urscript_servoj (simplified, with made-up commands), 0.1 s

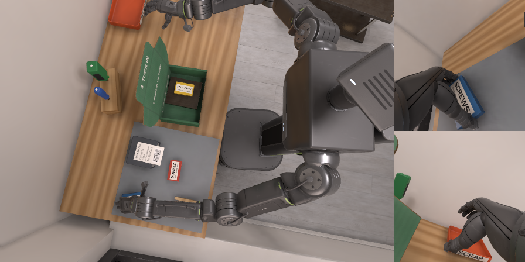R joints 19 61 -22 108 14 -41 70, 603 -362 1024, 58 13 -80, 79 -31 52, 68, tips 13 -1 104, 18 80 106, 4 80 106, -11 80 102, -23 78 91. L joints 44 27 -25 52 29 -53 13, 673 358 845, 0 0 -100, -98 -18 0, 81, tips 13 12 102, 18 -87 105, 3 -86 105, -10 -86 102, -24 -82 88. Torso joints 770. Base. Camera 420 180 1865, -1 -13 -99, -100 -6 2
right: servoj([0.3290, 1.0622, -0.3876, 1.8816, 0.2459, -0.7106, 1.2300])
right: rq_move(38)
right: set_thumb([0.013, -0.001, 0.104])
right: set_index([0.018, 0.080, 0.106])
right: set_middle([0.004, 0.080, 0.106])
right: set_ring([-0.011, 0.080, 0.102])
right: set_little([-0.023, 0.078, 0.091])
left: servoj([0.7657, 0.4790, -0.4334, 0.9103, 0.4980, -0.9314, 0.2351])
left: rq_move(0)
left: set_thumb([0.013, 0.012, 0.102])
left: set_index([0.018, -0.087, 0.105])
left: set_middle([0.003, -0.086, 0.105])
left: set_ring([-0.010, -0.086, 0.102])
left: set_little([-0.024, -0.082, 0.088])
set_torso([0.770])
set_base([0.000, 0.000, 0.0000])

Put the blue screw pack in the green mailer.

right: servoj([0.3264, 1.0637, -0.3857, 1.8841, 0.2448, -0.7106, 1.2320])
right: rq_move(39)
right: set_middle([0.004, 0.079, 0.106])
right: set_little([-0.024, 0.081, 0.089])
left: servoj([0.7727, 0.5491, -0.4147, 1.0814, 0.5940, -1.0707, 0.1494])
left: rq_move(29)
left: set_thumb([0.013, -0.002, 0.105])
left: set_index([0.018, -0.081, 0.107])
left: set_middle([0.003, -0.081, 0.106])
left: set_ring([-0.010, -0.082, 0.103])
left: set_little([-0.024, -0.083, 0.088])
